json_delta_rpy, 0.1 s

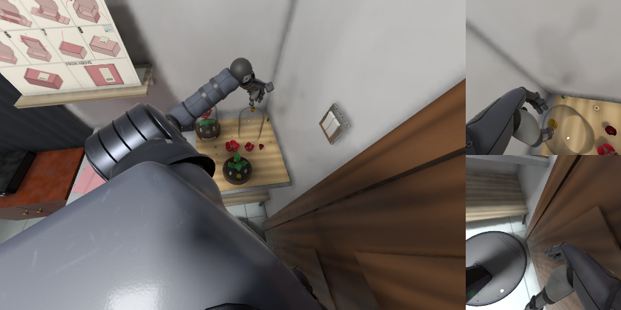R 153 -164 807, -43 0 -90, 89 15 -43, 96, tips 15 -12 123, 21 106 124, 4 106 125, -13 107 122, -28 104 102. L 523 418 1044, 0 0 -100, -97 -23 0, 34, tips 15 -23 125, 24 -72 125, 6 -71 125, -10 -40 66, -21 -39 60. Base. Head 51 60. Camera 92 52 1537, 31 38 -87, 77 -63 0

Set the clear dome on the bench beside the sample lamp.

{"left": {"position": {"x": -1.1, "y": 0.3, "z": -3.1}}}
